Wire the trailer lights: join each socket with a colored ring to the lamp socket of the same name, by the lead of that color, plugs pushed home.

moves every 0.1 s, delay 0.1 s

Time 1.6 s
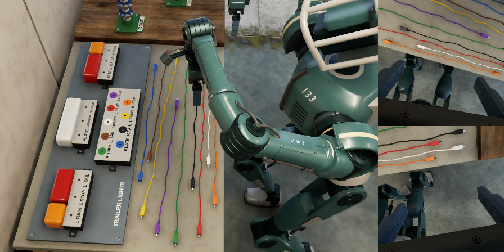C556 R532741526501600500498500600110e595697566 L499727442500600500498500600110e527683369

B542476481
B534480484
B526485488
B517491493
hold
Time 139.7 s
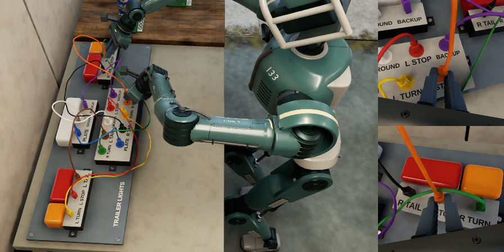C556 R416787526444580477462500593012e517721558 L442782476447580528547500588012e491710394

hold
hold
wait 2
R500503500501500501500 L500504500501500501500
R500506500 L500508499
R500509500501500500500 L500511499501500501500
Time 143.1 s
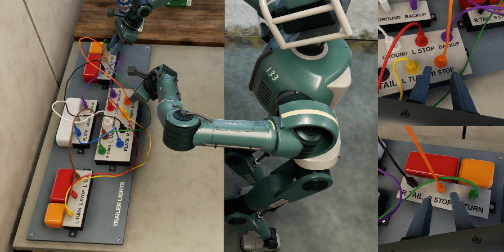C556 R423781528444580479463498593030e522717563 L450774471446579529547500588030e492705387

R520467503500499498500 L518472468
R524471503500499498500 L516481458499501498500
R529478504501499498500 L514489453499501497500
R534487506501499498500 L512495449499501497500e518492452
R538492507501498498500 L511498448e521495453
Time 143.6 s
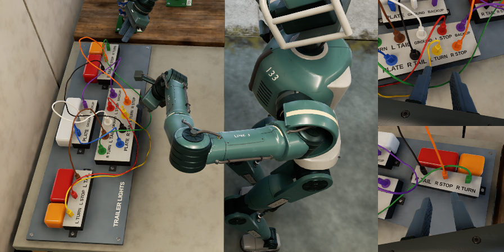C556 R436766530446582479461498592030e533711571 L459763452449581529548499588030e497696368

R540496508500498498500 L510500448498501498500e524498453
R540497507500499498500 L509501447e527502454
R538498507500499498500 L509501448499500498500e531503455
R536497506501499497500 L509500451499500498500e533505457
R534498506 L509500454499501498500e533507464
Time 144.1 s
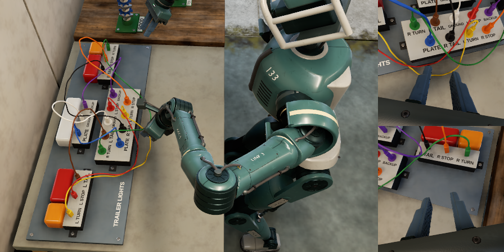C556 R456763535449583478459499591030e550711579 L464763425452583528549499587030e511695343

R532498505500499498500 L508500457498501498500e533506467
R531499505500499498500 L508500460498501498500e532507472
R528499504501499498500 L507499464
R521499503 L505499473499500499500
R514499502500499499500 L504500482499500499500
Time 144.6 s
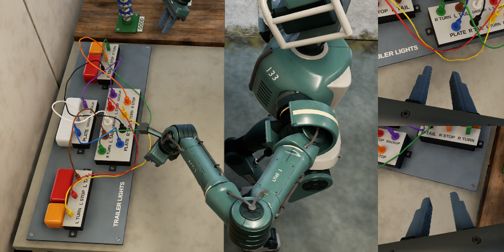C556 R472762537452585479458499591030e565714582 L468762404454585527551500586030e528699326

R507500501 L502500491
L500500497500500499500
R500500500
hold
hold
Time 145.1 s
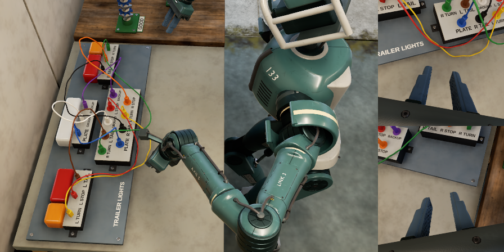C556 R475762538453585478457500590030e569715582 L469762401456586527551499586030e533701323

hold
hold
hold
hold
hold
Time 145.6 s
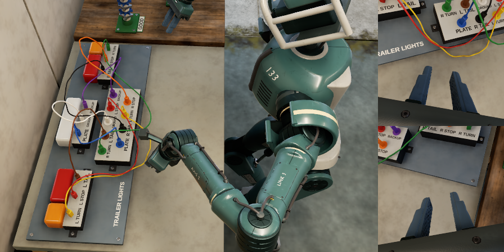C556 R475762538453585478457500590030e569715582 L469762401456586527551500586030e532701323

hold
hold
hold
hold
hold
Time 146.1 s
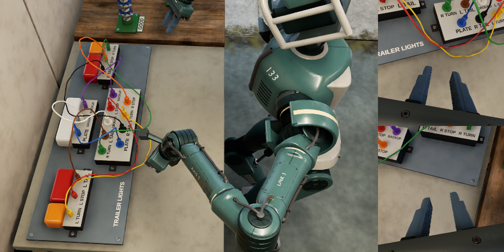C556 R475762538453585478457500590030e569715582 L469762401456586527551500586030e533701323

done
